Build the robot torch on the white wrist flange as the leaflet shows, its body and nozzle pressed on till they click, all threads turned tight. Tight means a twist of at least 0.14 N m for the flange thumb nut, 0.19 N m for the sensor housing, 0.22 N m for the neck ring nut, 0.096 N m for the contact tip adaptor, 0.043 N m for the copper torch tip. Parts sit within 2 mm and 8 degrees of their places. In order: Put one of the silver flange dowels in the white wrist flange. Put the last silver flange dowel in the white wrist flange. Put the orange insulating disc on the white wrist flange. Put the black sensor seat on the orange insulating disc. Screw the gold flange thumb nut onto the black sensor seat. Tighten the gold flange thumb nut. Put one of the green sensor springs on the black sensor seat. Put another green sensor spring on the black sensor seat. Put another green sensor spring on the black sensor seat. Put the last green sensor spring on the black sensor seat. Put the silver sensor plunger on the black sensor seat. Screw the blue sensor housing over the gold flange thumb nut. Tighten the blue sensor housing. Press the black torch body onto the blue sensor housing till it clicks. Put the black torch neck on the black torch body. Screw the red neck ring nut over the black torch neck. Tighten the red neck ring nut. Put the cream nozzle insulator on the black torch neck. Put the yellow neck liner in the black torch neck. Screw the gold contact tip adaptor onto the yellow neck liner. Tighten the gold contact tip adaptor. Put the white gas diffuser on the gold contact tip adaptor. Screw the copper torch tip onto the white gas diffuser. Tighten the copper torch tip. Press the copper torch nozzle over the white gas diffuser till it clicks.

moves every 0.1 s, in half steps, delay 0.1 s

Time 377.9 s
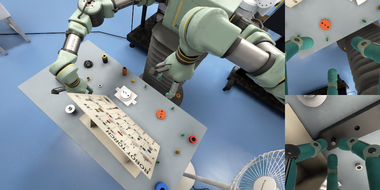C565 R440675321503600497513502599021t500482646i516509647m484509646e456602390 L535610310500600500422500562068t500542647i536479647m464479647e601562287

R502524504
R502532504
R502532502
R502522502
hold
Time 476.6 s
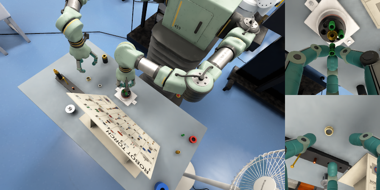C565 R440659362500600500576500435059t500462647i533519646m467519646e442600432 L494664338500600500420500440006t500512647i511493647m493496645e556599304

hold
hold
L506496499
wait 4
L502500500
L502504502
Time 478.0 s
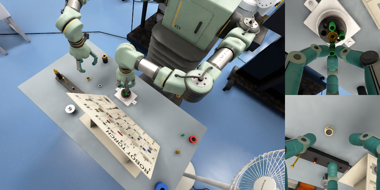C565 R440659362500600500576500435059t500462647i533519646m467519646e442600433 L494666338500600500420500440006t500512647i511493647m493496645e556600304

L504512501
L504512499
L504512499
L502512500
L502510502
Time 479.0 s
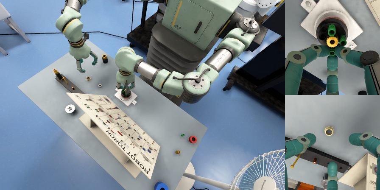C565 R440659362500600500576500435059t500462647i533519646m467519646e442600433 L494671338500600500420500440006t500512647i511493647m493496645e556603305

hold
hold
hold
R493480511500506500500 Lt500498499i498503499
R482462520500514500500 Lt500501500i500500501
R470440534500522500500 L502498502t500502500i501499500m499499500
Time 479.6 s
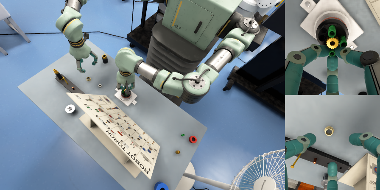C565 R440659362500600500576500435059t500462647i533519646m467519646e442600433 L494672338500600500420500440006t500512647i511493647m493496645e556604305

R465428541500526500500 L502494502t500503500i503499500m497498500
R463426543500526500500 L502472502t500504500i504498499m496498500
R465432543500524500500 L508450497498504500500t500499500i500500499m499500500e501476496
R468444536502520500500 L531440474498522500500t500505500i504498500m493496501
R474454532502516500500 L556446448500544500500m493496502
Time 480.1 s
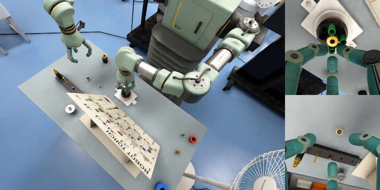C565 R433647369500600500565500424059t500462647i533519646m467519646e442594439 L494669338500600500420500440013t500516647i514491647m490494644e556602304

R482470520502512500500 L584466420500562500500
R493482511 L601488404500574500500i502499500m496498501
L612506397500578500500m498499501
L613516395500580500500
L613524395502580500500m499499500
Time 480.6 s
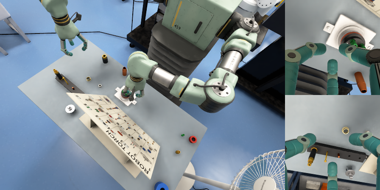C565 R429641373500600500559500419059t500462647i533519646m467519646e442591442 L508664324500600499403500474024t500520647i517490647m483491646e571595293

L613528395500582500500
L614532397500580500500
L612532399500580500500
L603534406500574500500
L592534415500568500500
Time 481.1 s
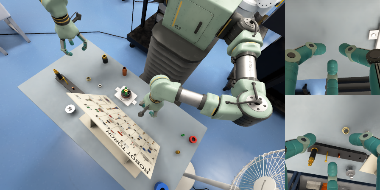C565 R429641373500600501558500419059t500462647i533519646m467519646e442591442 L527668305499600500402499521025t500520647i518490647m483490646e595594282

L576534432500556500500
L560532446500546498500
L538522467500530500500
hold
hold
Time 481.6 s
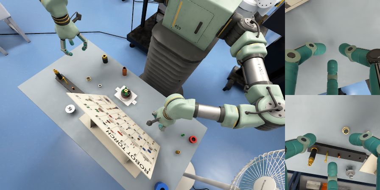C565 R429641373500600501558500419059t500462647i533519646m467519646e442591442 L543676290500600500420500560025t500520647i518490647m482490646e609594280

L504500499
hold
hold
B500499501
B502495510
B505486527
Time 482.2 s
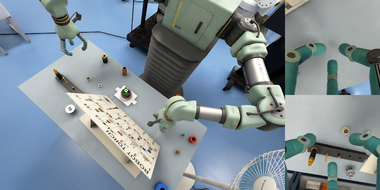C565 R429641373500600501558500419059t500462647i533519646m467519646e442591442 L544677289499600500421499562025t500520647i518490647m482490646e610595280

B509477545
B512471557
B514468562
B513469560
B510475550
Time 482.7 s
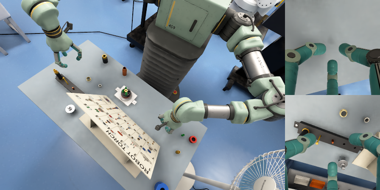C565 R425641353500600501570500429059t500462647i533519646m467519646e427591422 L552677288499600500413499549025t500520647i518490647m482490646e619595289

B506484534
hold
hold
hold
hold
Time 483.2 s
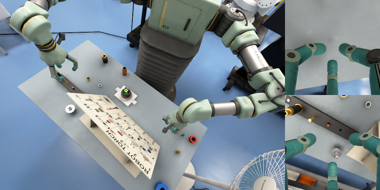C565 R425641339500600501577501437059t500462647i533519646m467519646e420591409 L557676288499600500408499539025t500520647i518490647m482490646e624595296

L498498500500500498500
hold
hold
hold
R504498498500496500500 L506498499
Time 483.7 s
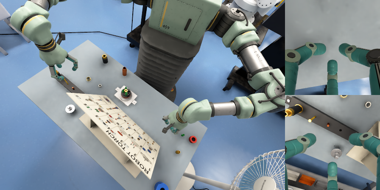C565 R425641339500600501577500437059t500462647i533519646m467519646e420591409 L557677287500600500408500540025t500520647i518490647m482490646e624594296

R501512480500472500500 L521496491
R501530458500442500500 L542496480500502500500
R500544437500416500500 L564496467
R500552425500400500500 L579498457500504500500
R500556421498394500500 L583498457
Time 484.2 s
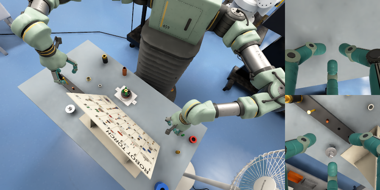C565 R424645334500600501590500456059t500462647i533519646m467519646e421592404 L562676285500600500408500540025t500520647i518490647m482490646e627594296

R500558421498390500500 L577500460
R498560422498390500500 L566506467500502500500
R498558422498390500500 L551510475
R498560424498390500500 L534508483500502500500
R498560426498394500500
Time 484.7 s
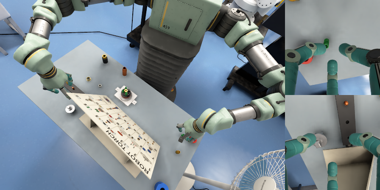C565 R424655320500600501598500518059t500462647i533519646m467519646e426595389 L574677278500600500409500542025t500520647i518490647m482490646e638594299

R500558437498404500500 L508500499
R500550452498418500500
R500536472498444500500
hold
hold
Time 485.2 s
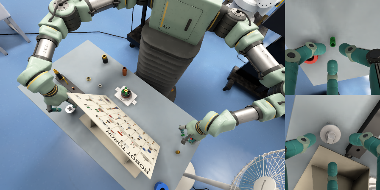C565 R423668307501600501565499576059t500462647i533519646m467519646e434600376 L578678276500600500409500542025t500520647i518490647m482490646e640594300

R500500500498496502500
R500498502
hold
hold
hold
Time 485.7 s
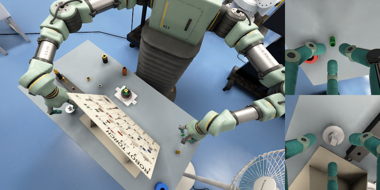C565 R423669306500600500561500580059t500462647i533519646m467519646e435600376 L578678276500600500409500542025t500520647i518490647m482490646e640594300

hold
R501496504 L498498502
hold
hold
R501498504
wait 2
L502510502
L502524502
L502534502
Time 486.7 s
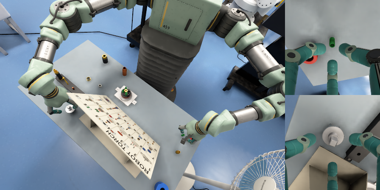C565 R423669306500600500561500580059t500462647i533519646m467519646e435600376 L577678276500600500409500542025t500520647i518490647m482490646e639594300

L502534502
L502524502
hold
hold
Lt500496500i496502500m503502500
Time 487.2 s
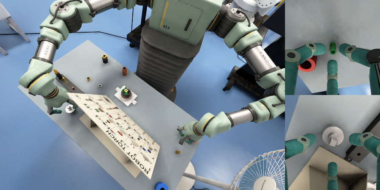C565 R423669306500600500561500580059t500462647i533519646m467519646e435600376 L578684276500600500409500542025t500520647i518490647m482490646e639598299

Lt500495500i495503500m504502500
Lt500495500m504502500
Lt500495500i495503500m504502500
Lt500495500i496503500m504503500
Lm504503500
